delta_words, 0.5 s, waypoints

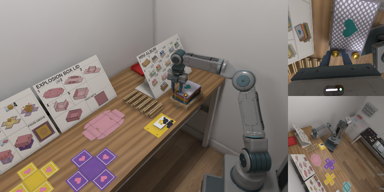R 160 825 1053, 0 100 0, 87 0 -50, 37. Base. Camera 924, -3 63 77, 100 5 0

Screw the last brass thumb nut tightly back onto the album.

R left 1 cw 1 close 26 B500500500
